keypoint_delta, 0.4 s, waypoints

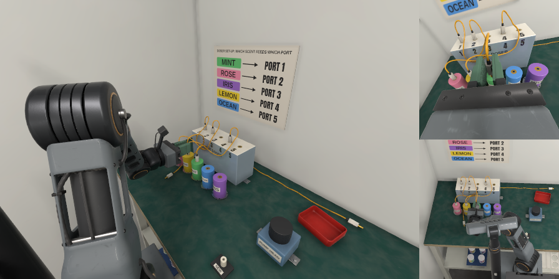R -99 348 605, 75 5 66, 66 3 -75, 14. Base. Camera 530, -1 47 88, 100 2 0

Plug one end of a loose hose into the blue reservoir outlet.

R525533497515491484495489505 B500500500
